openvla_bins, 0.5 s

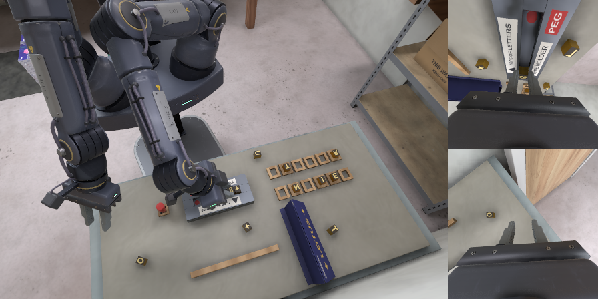R -306 176 594, -14 85 51, -96 -25 14, 36. L 9 113 686, 49 28 82, -30 -84 46, 20. Base. Camera 723, 0 -48 -88

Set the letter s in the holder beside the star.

128 128 128 128 128 128 83 130 130 133 128 128 128 0 128 128 128
